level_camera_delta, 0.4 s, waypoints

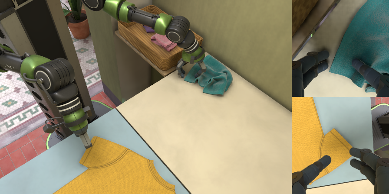R -195 662 345, -1 100 0, -53 0 85, 33, tips 0 -26 145, 12 25 147, -12 25 147. L 191 758 705, 3 100 0, 97 -3 -24, 41, tips 0 30 145, 12 -28 146, -12 -29 146. Base. Camera 776, 0 79 61, 100 0 0

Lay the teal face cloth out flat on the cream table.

R500500500500500500501t500500500i500500500m500500500 L501502500500500499492t500496500i500505500m500504500 B500500500
